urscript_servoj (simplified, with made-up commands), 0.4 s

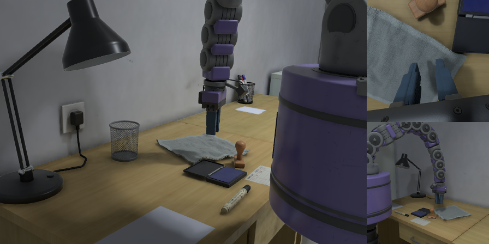R joints 31 21 -5 25 13 7 -50, 471 -228 846, -1 0 -100, -27 96 0, 26. Torso joints 188. Camera -96 731 1172, 56 -79 -27, -81 -59 4
servoj([0.5423, 0.3603, -0.0842, 0.4285, 0.2187, 0.1173, -0.8701])
rq_move(184)
set_torso([0.188])

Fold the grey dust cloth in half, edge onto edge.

servoj([0.4922, 0.3683, -0.1499, 0.4265, 0.4227, 0.1124, -0.4564])
rq_move(176)
